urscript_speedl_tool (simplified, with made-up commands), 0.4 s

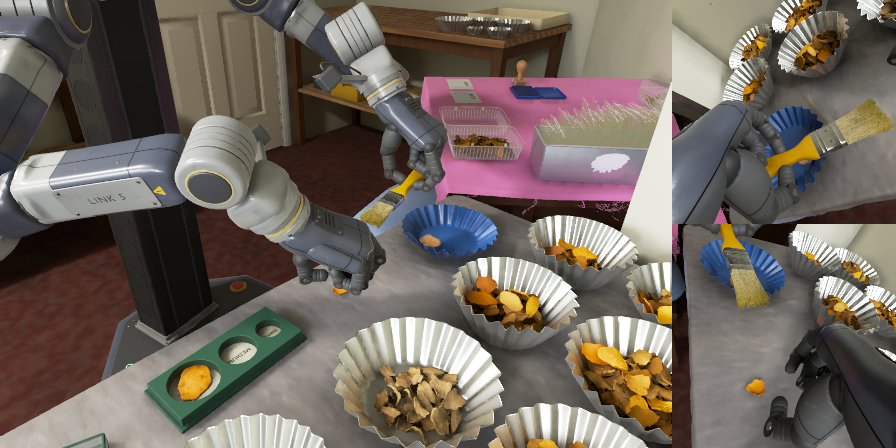R -2 371 482, 1 98 22, 100 -3 9, 16, tips 17 25 106, 17 69 108, 7 44 74, -10 40 66, -21 39 60. L 107 318 636, 0 100 0, -80 0 60, 4, tips 17 -33 106, 18 -59 108, 6 -45 62, -10 -43 56, -22 -42 51. Base. Camera 405, -1 51 86, 100 2 0

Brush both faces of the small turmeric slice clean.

right: speedl(in_tool([0.025, 0.003, 0.063, 0.02, -0.45, 0.30]), a=5)
right: rq_move(213)
right: set_thumb([0.000, 0.000, 0.000])
right: set_index([0.000, 0.000, 0.000])
right: set_middle([0.000, 0.000, 0.000])
right: set_ring([0.000, 0.000, 0.000])
right: set_little([0.000, 0.000, 0.000])
left: speedl(in_tool([0.000, 0.000, 0.000, 0.00, 0.00, 0.00]), a=5)
left: rq_move(255)
left: set_thumb([0.000, 0.000, 0.000])
left: set_index([0.000, 0.000, 0.000])
left: set_middle([0.000, 0.000, 0.000])
left: set_ring([0.000, 0.000, 0.000])
left: set_little([0.000, 0.000, 0.000])
set_base([0.000, 0.000, 0.000])
